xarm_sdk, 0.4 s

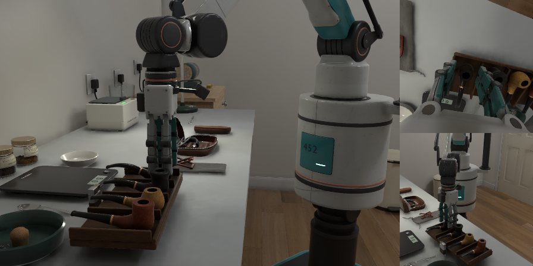R 740 69 85, 0 0 -100, 66 75 0, 56. Camera 1130 733 315, -58 -79 -22, -81 59 0
arm.set_servo_cartesian([739.9, 69.4, 84.7, -180.0, -0.2, 138.9])
arm.set_gripper_position(393)

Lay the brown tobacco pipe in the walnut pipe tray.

arm.set_servo_cartesian([731.3, 68.4, 160.2, -180.1, -0.2, 138.9])
